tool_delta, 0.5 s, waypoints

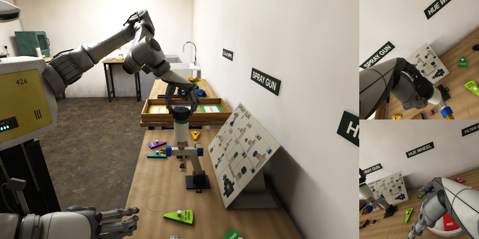R -166 396 362, 34 53 77, 94 -13 -32, 104, tips 9 -10 133, 25 112 135, 7 113 135, -11 113 131. L 3 266 688, 0 100 0, -100 0 2, 53, tips 13 -16 134, 26 -84 135, 7 -85 135, -11 -47 60. Base. Camera 596, 0 40 92, 100 1 0

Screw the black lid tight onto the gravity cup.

R500500500t500500500i500500500m500500500r500500500 L500499507500500500485t500481497i499510498m500509498r500501500 B500500500
